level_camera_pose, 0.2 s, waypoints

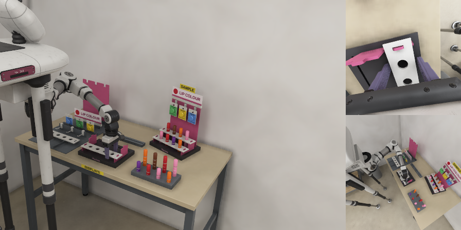R -267 901 1532, 0 100 0, -45 0 -89, 64. Base. Camera 948, 3 39 92, 100 -8 0
R433725633500600500455500411064 B500500500

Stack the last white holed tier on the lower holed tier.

R433723633500600500455500410064
